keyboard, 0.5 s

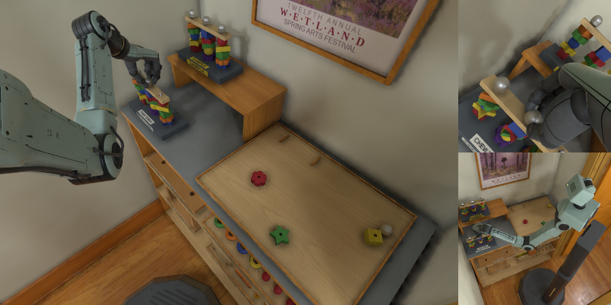R -287 505 755, 1 100 2, 56 -2 83, 14, tips 14 41 147, 31 73 149, 7 74 150, -13 52 67. Base. Camera 678, 0 76 64, 100 0 0

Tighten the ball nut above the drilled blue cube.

> r1 q27 z4 thumb -13 -26 9 index 3 12 4 middle 0 15 6
